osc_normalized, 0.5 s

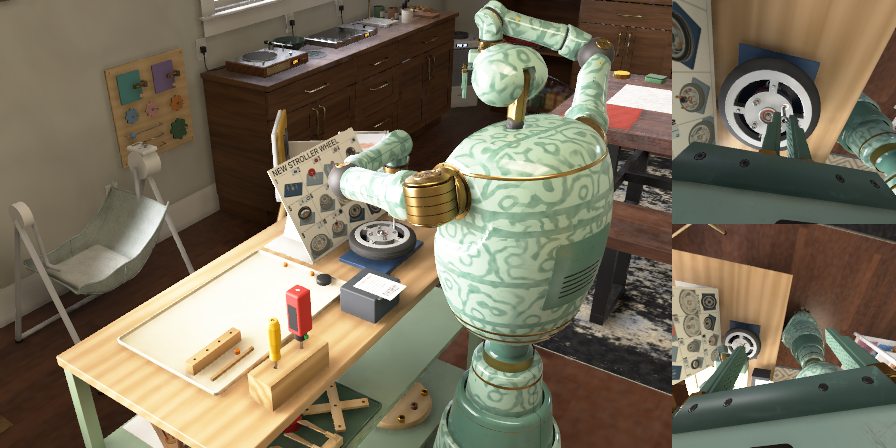R 408 -300 449, 0 0 -100, -74 -67 0, 110. L 482 -30 134, 1 1 -100, -96 -29 -1, 10. Base. Camera -869 1116 1050, 72 -50 -47, -58 -81 -3

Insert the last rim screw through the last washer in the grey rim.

[0.000, 0.000, 0.000, 0.000, 0.000, 0.000, -1.00, -0.022, 0.006, -0.067, 0.000, 0.000, 0.000, 1.00, 0.000, 0.000, 0.000]
